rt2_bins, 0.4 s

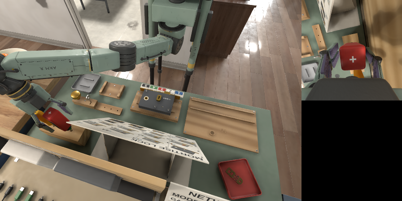R 787 -303 170, 7 30 -95, 98 -22 0, 74. Base. Camera 931 109 687, -51 -17 -84, -28 96 -2

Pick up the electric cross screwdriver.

0 128 128 128 128 128 128 184 128 128 128
